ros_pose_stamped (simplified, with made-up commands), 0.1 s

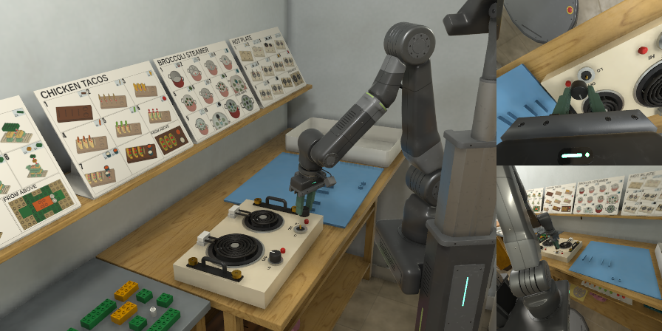R 86 383 132, 12 9 -99, -61 79 0, 32. Base. Camera -1192 588 830, 92 -3 -39, -4 -100 -3
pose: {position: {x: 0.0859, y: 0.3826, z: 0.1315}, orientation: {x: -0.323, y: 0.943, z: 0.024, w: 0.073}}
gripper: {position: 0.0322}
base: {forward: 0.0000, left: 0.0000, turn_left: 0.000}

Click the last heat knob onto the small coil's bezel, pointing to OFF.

pose: {position: {x: 0.0789, y: 0.3890, z: 0.1305}, orientation: {x: -0.376, y: 0.924, z: 0.029, w: 0.070}}
gripper: {position: 0.0000}
